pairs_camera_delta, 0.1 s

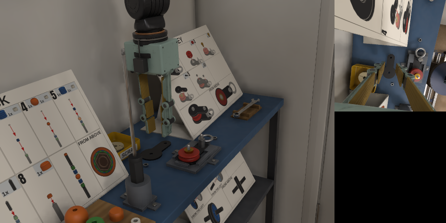R -25 38 1021, 7 92 38, 83 16 -54, 42. Camera 495, -7 -92 -38

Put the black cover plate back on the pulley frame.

position x=+1 y=+10 z=+3 rotation rx=+0.1 ry=+0.1 rz=+0.2
